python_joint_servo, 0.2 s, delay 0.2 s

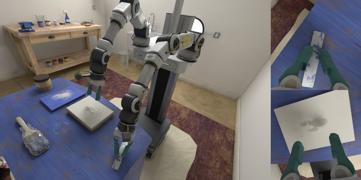R joints -13 53 -3 81 -3 29 15, 597 -82 962, 30 0 -95, 0 -100 0, 50. L joints -11 80 -18 51 0 20 34, 696 188 884, 52 19 -83, 35 -94 0, 12. Torso joints 740. Camera 892 350 1357, -69 -44 -57, -59 80 9
right.servo_j([-0.234, 0.917, -0.048, 1.410, -0.059, 0.513, 0.259])
right.gripper.move(0.050)
left.servo_j([-0.199, 1.399, -0.313, 0.885, -0.006, 0.355, 0.587])
left.gripper.move(0.012)
torso.move(0.740)

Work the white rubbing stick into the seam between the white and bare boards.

left.servo_j([-0.185, 1.448, -0.317, 0.802, -0.004, 0.390, 0.595])
